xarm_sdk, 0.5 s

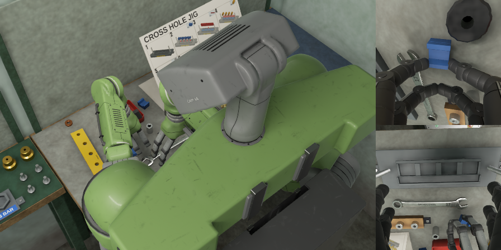R 369 -122 127, 0 0 -100, 0 100 0, 126, tips 18 -74 147, 18 74 147, -18 74 147, -18 -74 147. L 503 -71 26, -28 -20 -94, 95 -22 -24, 21, tips 18 18 146, 18 -19 146, -18 -5 141, -18 5 141. Base. Camera -235 325 1210, 48 -38 -79, -62 -79 1
right.set_servo_cartesian([369.3, -121.6, 127.4, 180.0, 0.0, 180.0])
right.set_gripper_position(850)
right.move_thumb(18.4, -73.8, 146.7)
right.move_index(18.4, 73.6, 146.7)
right.move_middle(-18.4, 73.6, 146.7)
right.move_ring(-18.4, -73.6, 146.7)
left.set_servo_cartesian([502.9, -71.2, 26.2, -165.6, 14.4, 80.6])
left.set_gripper_position(141)
left.move_thumb(18.3, 17.7, 145.9)
left.move_index(18.4, -19.2, 145.6)
left.move_middle(-18.4, -5.3, 141.0)
left.move_ring(-18.4, 5.0, 141.1)
base.move(0.0, 0.0, 0.0)

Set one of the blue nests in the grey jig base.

right.set_servo_cartesian([369.7, -121.9, 127.2, 180.0, -0.1, 180.0])
left.set_servo_cartesian([519.5, -84.5, 26.0, -165.7, 14.4, 80.6])
left.set_gripper_position(40)
left.move_thumb(18.3, -7.4, 133.7)
left.move_index(18.4, 14.2, 129.4)
left.move_middle(-18.4, 12.3, 131.4)
left.move_ring(-18.4, -12.6, 131.4)
base.move(0.0, 0.1, 0.0)
